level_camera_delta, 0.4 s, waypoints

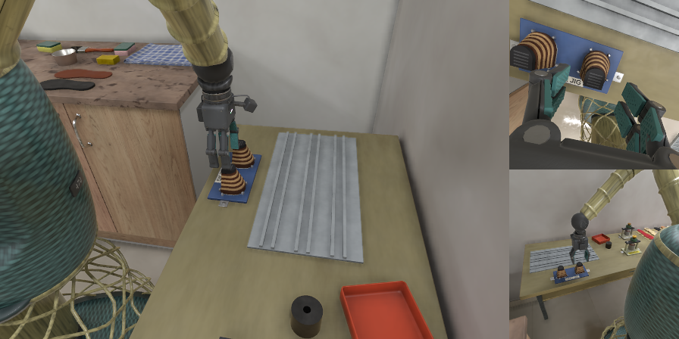R -92 475 689, 1 100 0, -20 0 -98, 75. Base. Camera 591, -2 61 79, 100 4 0

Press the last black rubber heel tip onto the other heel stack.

R534444493 B500500500
